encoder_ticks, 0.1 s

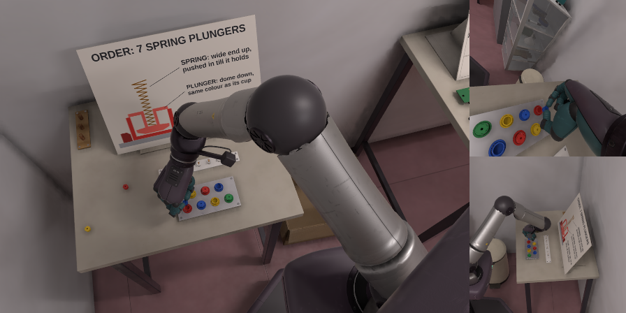R joints -45 49 -5 90 -133 -61 45, 328 383 41, 0 0 -100, -83 56 0, 1, tips 17 34 107, 19 56 108, 7 44 71, -10 41 63, -21 39 57. Torso joints 647. Base. Camera -7 271 898, 47 -3 -88, -10 -100 -2
1533,2605,1992,3071,529,1349,2566,1,17,34,107,19,56,108,7,44,71,-10,41,63,-21,39,57,647,0,0,2048

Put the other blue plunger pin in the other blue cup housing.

1596,2593,1968,3100,513,1319,2501,0,17,35,106,19,54,108,7,44,71,-10,41,63,-21,39,57,647,0,0,2048
